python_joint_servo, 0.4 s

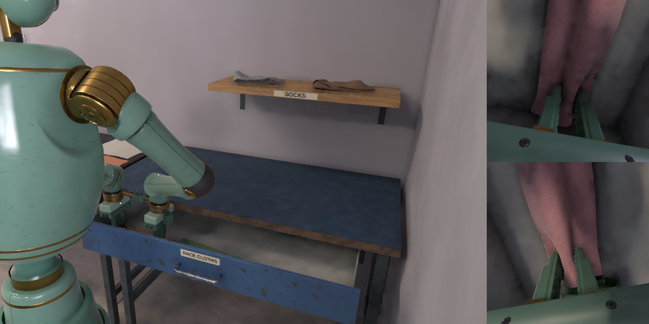R joints 41 28 -81 86 66 -80 -6, 366 -127 669, 0 4 -100, 100 1 0, 18. L joints 48 16 -91 78 68 -78 3, 369 50 668, 0 -5 -100, -100 -1 0, 18. Torso joints 351. Base. Camera -540 -798 1390, 86 35 -36, 38 -92 2
right.servo_j([0.717, 0.483, -1.411, 1.492, 1.151, -1.401, -0.099])
right.gripper.move(0.018)
left.servo_j([0.837, 0.283, -1.589, 1.360, 1.185, -1.354, 0.052])
left.gripper.move(0.018)
torso.move(0.351)
base.move(0.000, 0.000, 0.000)

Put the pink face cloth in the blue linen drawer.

right.servo_j([0.718, 0.483, -1.411, 1.491, 1.153, -1.402, -0.100])
right.gripper.move(0.013)
left.servo_j([0.837, 0.281, -1.589, 1.354, 1.186, -1.351, 0.048])
left.gripper.move(0.013)
